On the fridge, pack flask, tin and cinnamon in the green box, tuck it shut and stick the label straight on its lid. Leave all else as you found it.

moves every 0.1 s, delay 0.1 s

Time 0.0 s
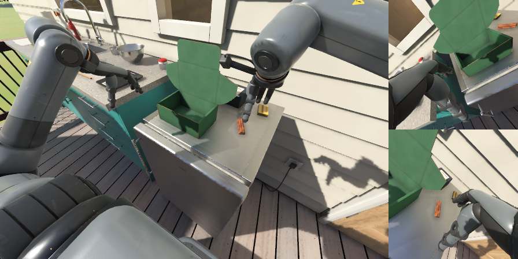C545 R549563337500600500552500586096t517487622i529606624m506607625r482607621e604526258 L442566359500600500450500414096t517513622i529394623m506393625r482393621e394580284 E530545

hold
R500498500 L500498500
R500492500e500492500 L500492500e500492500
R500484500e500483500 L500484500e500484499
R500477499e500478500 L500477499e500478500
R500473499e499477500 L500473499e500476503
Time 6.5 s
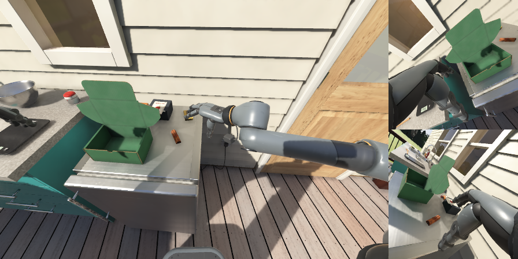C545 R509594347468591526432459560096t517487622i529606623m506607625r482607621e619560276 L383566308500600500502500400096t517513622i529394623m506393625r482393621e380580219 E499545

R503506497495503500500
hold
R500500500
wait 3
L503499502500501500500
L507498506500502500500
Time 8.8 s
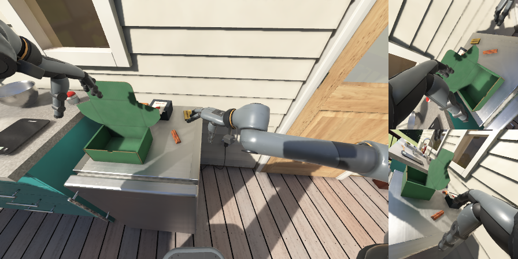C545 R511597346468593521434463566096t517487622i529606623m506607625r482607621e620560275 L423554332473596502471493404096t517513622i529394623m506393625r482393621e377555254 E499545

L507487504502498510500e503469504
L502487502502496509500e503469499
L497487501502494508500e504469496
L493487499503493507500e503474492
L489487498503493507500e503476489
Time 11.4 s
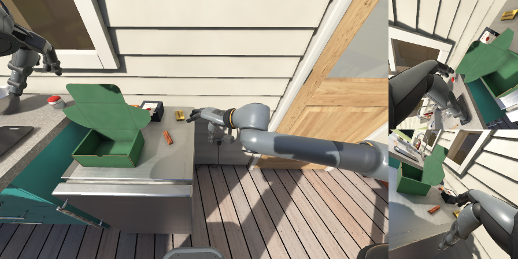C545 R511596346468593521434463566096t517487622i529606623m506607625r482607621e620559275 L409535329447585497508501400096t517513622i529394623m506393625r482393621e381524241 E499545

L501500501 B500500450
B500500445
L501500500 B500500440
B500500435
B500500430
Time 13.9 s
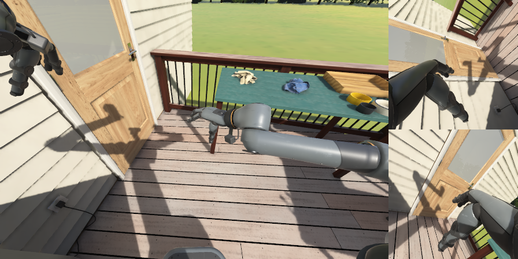C545 R511596346468593521435463566096t517487622i529606623m506607625r482607621e620559275 L410535329447585496508501400096t517513622i529394623m506393625r482393621e380524242 E499545

B500500454
B500500461
R499500500 L499500499 B500500467
B500500474
B500500480
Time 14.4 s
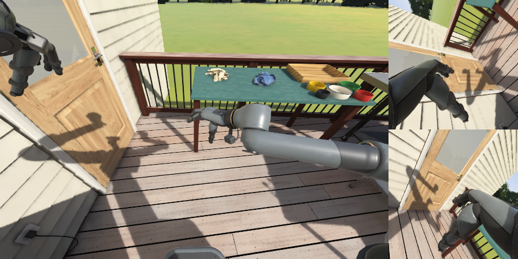C545 R511596346468593521435463566096t517487622i529606623m506607625r482607621e620559275 L409535329447585496508501400096t517513622i529394623m506393625r482393621e380524242 E499545

R499499500 B500500487
L499500499 B500500493
B497500498
B491500500
B482500501
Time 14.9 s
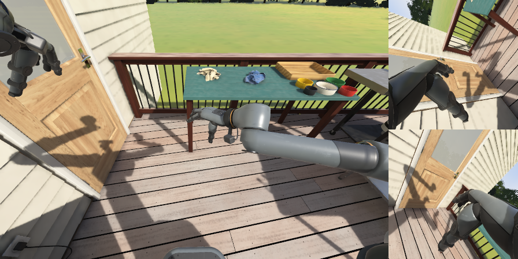C545 R511596346468593521435463566096t517487622i529606623m506607625r482607621e620559275 L409535329447585496508501400096t517513622i529394623m506393625r482393621e380524241 E499545

L500498497 B472500501
B463500501
B455500501
B448500501
B441500501
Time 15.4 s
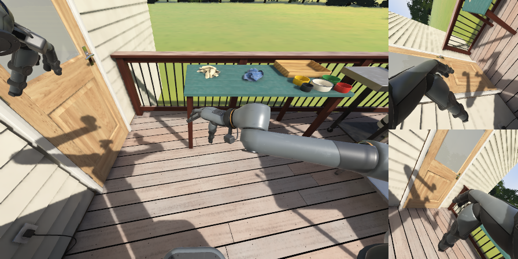C545 R511596346468593520434463566096t517487622i529606623m506607625r482607621e620559272 L409535329447585496508501400096t517513622i529394623m506393625r482393621e380524238 E499545

B437500501
B434500500
B431500500
R500500500 B430500500
B431500501
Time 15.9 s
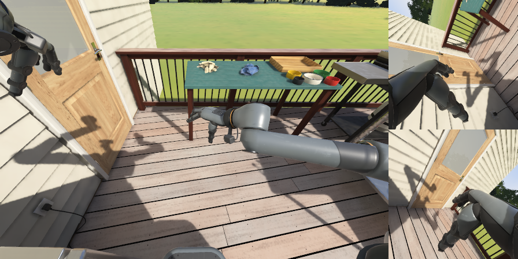C545 R511596346468593521434463566096t517487622i529606623m506607625r482607621e620559275 L409535329447585496508501400096t517513622i529394623m506393625r482393621e380524241 E499545

B432500501
B435500501
B439500501
B444500501
B450500500
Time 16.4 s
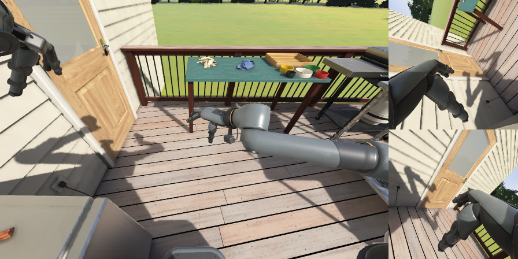C545 R511596346468593521435463566096t517487622i529606623m506607625r482607621e620560276 L409535329447585497508501400096t517513622i529394623m506393625r482393621e381524242 E499545

B459500500
B466500500
B475500500
B485500500
hold
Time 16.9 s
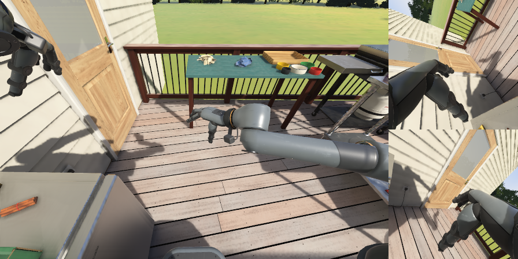C545 R511596346468593521435463566096t517487622i529606623m506607625r482607621e620560276 L409535329447585497508501400096t517513622i529394623m506393625r482393621e380524242 E499545

B499500505
B500500514
B500500526
R498499498 L498499497 B500500536
B500500545
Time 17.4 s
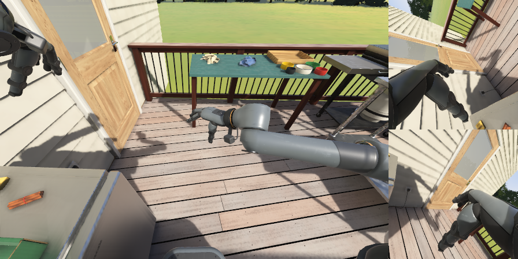C545 R511596346468593520435463566096t517487622i529606623m506607625r482607621e619559274 L409535329447585496508501400096t517513622i529394623m506393625r482393621e380524241 E499545

B500500553
L500501500 B500500560
L500500499500499499500 B500500566
R499499499 B500500572
R499499499500499500500 L499499499 B500500577
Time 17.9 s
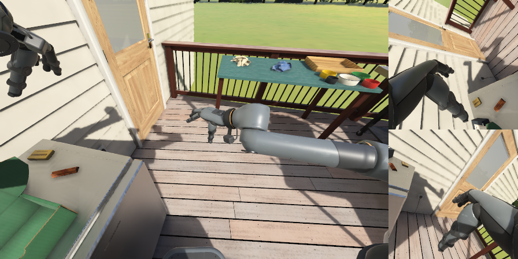C545 R510596346468593521435463566096t517487622i529606623m506607625r482607621e620560275 L409535329447585496508501400096t517513622i529394623m506393625r482393621e380524241 E499545

B500500580
R500500500 L499500500 B500500583
B500500583
L500500499 B500500582
B500500580
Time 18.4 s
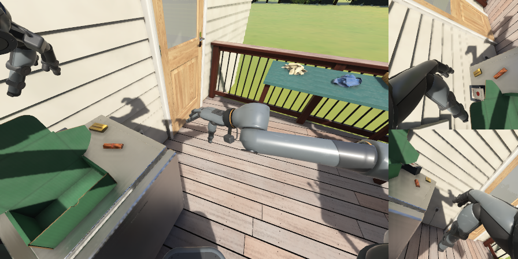C545 R510596346468593520434463565096t517487622i529606623m506607625r482607621e620559275 L409535329448585496509501400096t517513622i529394623m506393625r482393621e381524240 E499545

B500500577
B500500572
B500500566
B500500559
B500500551
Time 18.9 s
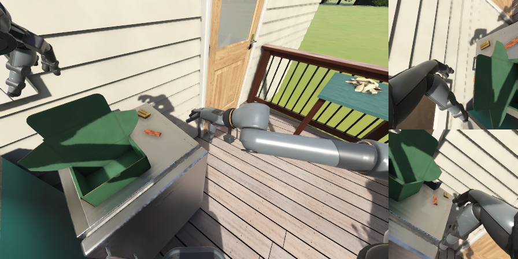C545 R510596346468593520434463565096t517487622i529606623m506607625r482607621e620559275 L409535329448585496509501400096t517513622i529394623m506393625r482393621e381524240 E499545

R501500500 L502499500 B500500543
B500500533
B500500523
R502500500500501500500 L501500501 B500500513
L502500501500501501500
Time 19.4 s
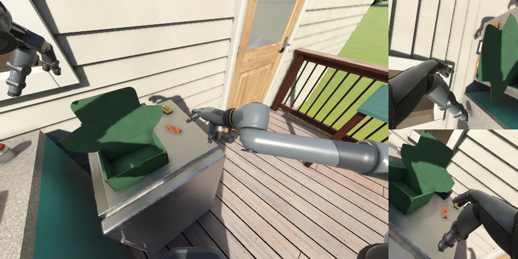C545 R510596346468593520434463565096t517487622i529606623m506607625r482607621e620559275 L409535329448585496509501400096t517513622i529394623m506393625r482393621e381524241 E499545

hold
R501500500 L501500500500500500500
hold
hold
L487513513498506496500t500499500i500501500m500502500r500502500
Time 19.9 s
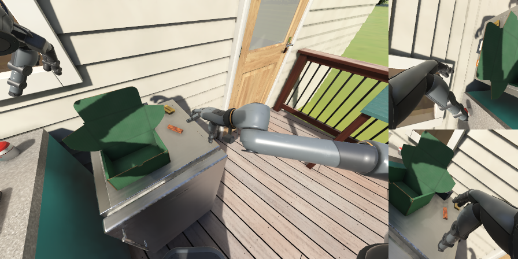C545 R511596346468593520434463566096t517487622i529606623m506607625r482607621e620559275 L409535329448585496508501400096t517513622i529394623m506393625r482393621e380524241 E499545

L475526528497513493500t500496501i500504501m500505500r500505500
L469533534496516492500i500504501m500505500
L470533535496516492500t500493501i499506501m500505500r500505500
L474533537497516492500t500495501i500503501m500501500r500505500
L477534537497516493500t500490502i500504501m500501500
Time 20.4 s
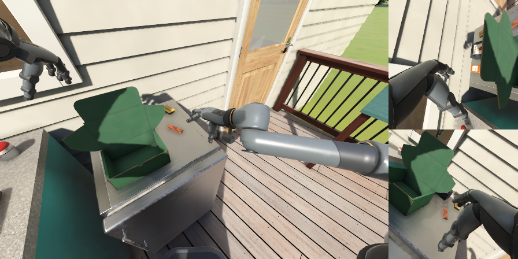C545 R511596346468593521434463566096t517487622i529606623m506607625r482607621e620559275 L399548342457590501487495401093t517508623i529399625m506398625r482398621e380525238 E499545

L480536537497517493500t500499500i500502500m500502500r500502500
L482537538498517493500t500495501i500502500m500502500
L486538537499517494500t500491501i500504501m500503500
L489540537500518495500t500502499i500499499
L494542535500518497500t500505499i500499499m500501500
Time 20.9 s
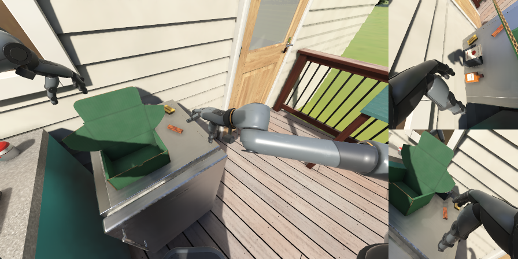C545 R511596346469593521434463566096t517487622i529606623m506607625r482607621e620559275 L389567363470595507457493410081t517499625i528403625m506401625r483402621e380530251 E499545

L499543534501518498500e506519534
L503544533503518499500i500499500e508519533
L505544531504517500500e510521532
L507545528504516500500
L509546526504515501500
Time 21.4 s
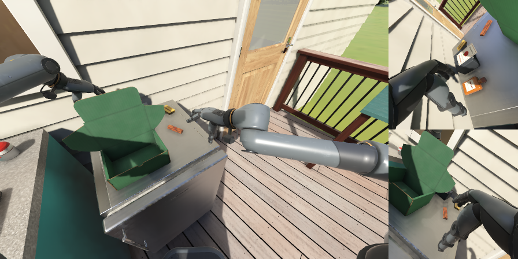C545 R511596346468593520434463566096t517487622i529606623m506607625r482607621e620560275 L389590381478596517429497429085t517504624i528402625m506402624r483402621e384541269 E499545

L509547521505513501500
L507548516504510501500
L504544510503506501500
L503536505502503501500
L501520501e503506503
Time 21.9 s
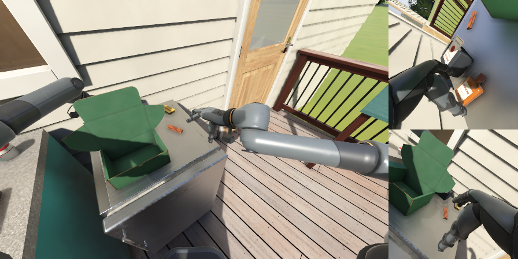C545 R511596346469593520434463566096t517487622i529606623m506607625r482607621e620559275 L393615392482594528416500446085t517504624i528402625m506402624r483402621e391555281 E499545

L500506500
hold
hold
hold
hold
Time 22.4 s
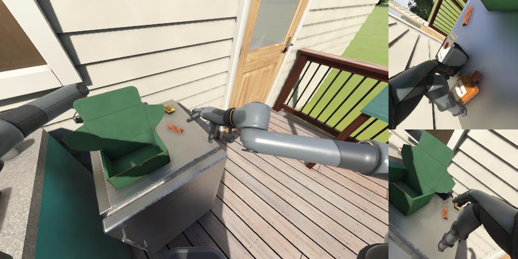C545 R511596346468593520434463566096t517487622i529606623m506607625r482607621e620559275 L393620392482594529416500446085t517504624i528402625m506402624r483402621e391557282 E499545

L501506506500501501500
L501511511
L502515509
L501516504
L500517500
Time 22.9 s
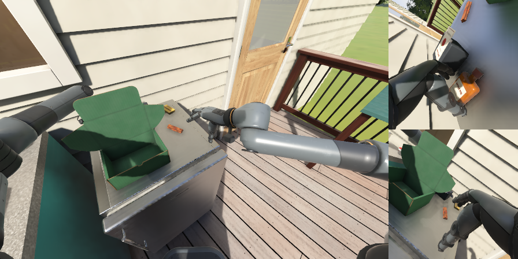C545 R511596346468593520434463566096t517487622i529606623m506607625r482607621e620559275 L394625395481594529415499447085t517504624i528402625m506402624r483402621e395560286 E499545

L499515499
L500509499
L501503500
hold
L500503500t500497500i500502500m500503500r500503500
Lt500495500i500504500m500505500r500505500
Li500505500m500505500r500505500
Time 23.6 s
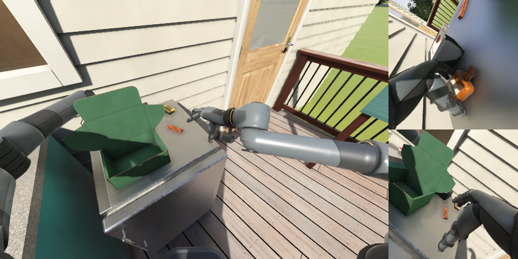C545 R511596346468593521434463566096t517487622i529606623m506607625r482607621e620559275 L394630396482594529415500447084t517504624i528403625m506402624r483403621e397563288 E499545

Lt500495500i499506500m500505500r500505500
Lt500495500i499506500m500505500r500505500
Lt500495500i499507500m500505500r500505500
Lt500501500i499507501m500505500r500505500
Li499508501m500505500r500505500
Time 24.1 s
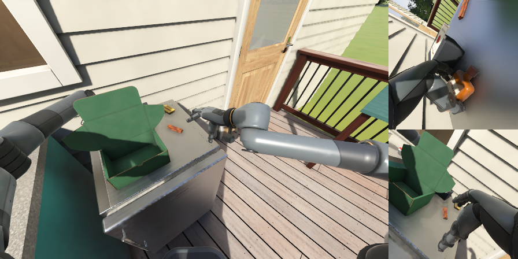C545 R511596346468593521434463566096t517487622i529606623m506607625r482607621e620559275 L394630396482594529415500447070t517496624i528407624m506411624r484412621e397563288 E499545

Lm500505500r500505500
Lm500505500r500505500
Lm500505500r500505500
Lm500505500r500505500
Lm500505500r500505500
